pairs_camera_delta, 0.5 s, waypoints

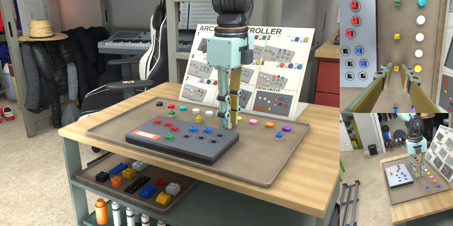R 172 15 990, 3 93 36, 65 -30 70, 27. Camera 418, -4 -93 -36

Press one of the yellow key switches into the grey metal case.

position x=+0 y=+0 z=+0 rotation rx=-0.1 ry=-0.9 rz=-0.3 grip=-27
